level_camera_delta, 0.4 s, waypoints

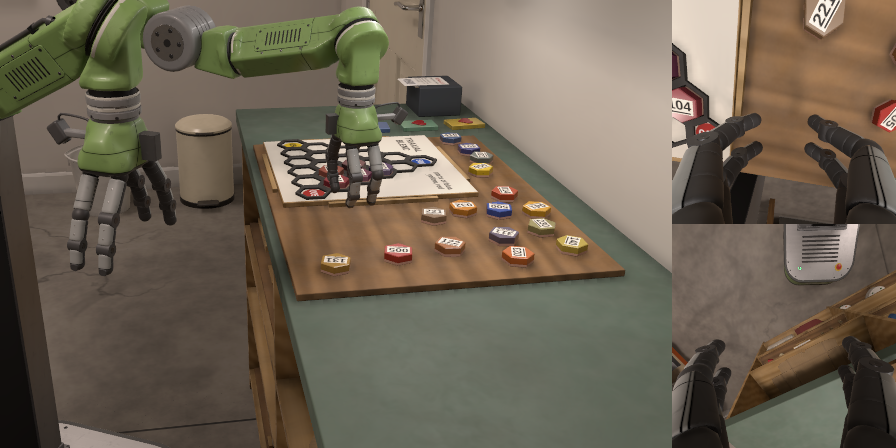R -247 407 885, 0 100 0, 31 0 95, 126, tips 18 -74 147, 18 74 147, -18 74 147, -18 -74 147. L 36 486 1248, -1 100 1, 36 1 -93, 51, tips 18 34 147, 18 -34 147, -18 -33 147, -18 33 147. Base. Camera 554, 1 40 92, 100 -2 0

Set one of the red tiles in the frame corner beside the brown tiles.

R500500500500500500500 L535503410499577499501t500500500i500500500m500500500r500500500 B500500500
